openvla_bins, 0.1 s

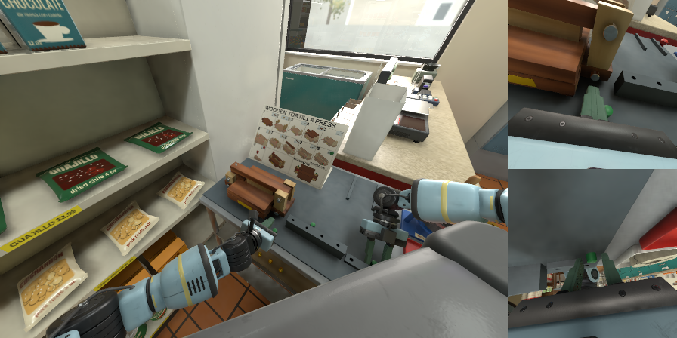R 385 295 536, -25 97 -3, 93 24 -27, 34. L 64 197 640, 53 -17 83, 81 39 -44, 0. Base. Head -17 41. Camera 1421, 0 -75 -66

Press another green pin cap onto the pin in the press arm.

128 128 128 128 128 128 0 128 128 128 128 128 128 0 128 128 128 128 128
